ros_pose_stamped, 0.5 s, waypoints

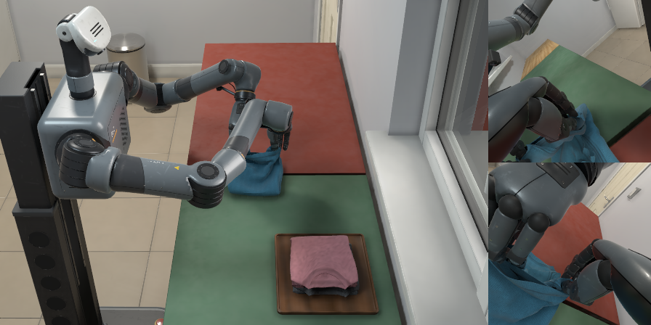R 552 199 120, 0 7 -100, 12 99 7, 0, tips 17 42 121, 24 56 125, 6 55 124, -13 50 121. L 433 205 122, -1 -11 -99, 10 99 -11, 0, tips 17 -44 121, 24 -57 125, 6 -56 123, -13 -51 121. Base. Camera 507 -1435 1224, -3 81 -58, 100 2 -1
right_pose: {position: {x: 0.5516, y: 0.1986, z: 0.1201}, orientation: {x: -0.060, y: -0.997, z: -0.037, w: 0.002}}
right_gripper: {position: 0.0000}
right_thumb: {thumb_x: 0.0171, thumb_y: 0.0423, thumb_z: 0.1215}
right_index: {index_x: 0.0243, index_y: 0.0559, index_z: 0.1248}
right_middle: {middle_x: 0.0056, middle_y: 0.0546, middle_z: 0.1237}
right_ring: {ring_x: -0.0128, ring_y: 0.0502, ring_z: 0.1210}
left_pose: {position: {x: 0.4331, y: 0.2048, z: 0.1221}, orientation: {x: -0.052, y: -0.997, z: 0.056, w: 0.004}}
left_gripper: {position: 0.0000}
left_thumb: {thumb_x: 0.0170, thumb_y: -0.0437, thumb_z: 0.1209}
left_index: {index_x: 0.0244, index_y: -0.0566, index_z: 0.1246}
left_middle: {middle_x: 0.0056, middle_y: -0.0559, middle_z: 0.1235}
left_ring: {ring_x: -0.0130, ring_y: -0.0514, ring_z: 0.1208}
base: {forward: 0.0000, left: 0.0000, turn_left: 0.000}

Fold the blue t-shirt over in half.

right_pose: {position: {x: 0.5527, y: 0.2166, z: 0.1029}, orientation: {x: -0.065, y: -0.997, z: -0.034, w: -0.001}}
right_thumb: {thumb_x: 0.0202, thumb_y: 0.0626, thumb_z: 0.1122}
right_index: {index_x: 0.0233, index_y: 0.0391, index_z: 0.1177}
right_middle: {middle_x: 0.0056, middle_y: 0.0491, middle_z: 0.1212}
right_ring: {ring_x: -0.0129, ring_y: 0.0501, ring_z: 0.1210}
left_pose: {position: {x: 0.4341, y: 0.2230, z: 0.1039}, orientation: {x: -0.047, y: -0.996, z: 0.069, w: 0.005}}
left_thumb: {thumb_x: 0.0201, thumb_y: -0.0618, thumb_z: 0.1126}
left_index: {index_x: 0.0234, index_y: -0.0412, index_z: 0.1184}
left_middle: {middle_x: 0.0056, middle_y: -0.0508, middle_z: 0.1212}
left_ring: {ring_x: -0.0132, ring_y: -0.0522, ring_z: 0.1208}
base: {forward: 0.0001, left: 0.0000, turn_left: 0.000}
